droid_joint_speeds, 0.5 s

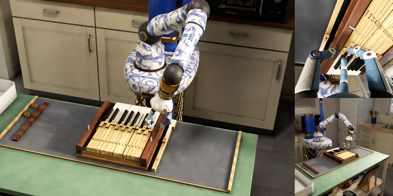R joints -66 52 -59 99 32 57 89, 497 140 109, 2 -28 -96, -1 -96 28, 26, tips 0 -22 146, 18 10 146, -17 10 146. Torso joints 519. Base. Camera 1909 507 1197, -80 -23 -55, -27 96 1

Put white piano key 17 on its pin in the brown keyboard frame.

[-0.07, 0.28, 0.07, -0.20, 0.07, 0.05, 0.21, 0.81, 0.000, 0.000, 0.000, 0.000, 0.000, 0.000, 0.000, 0.000, 0.000, -0.001, 0.000, 0.000, 0.000]
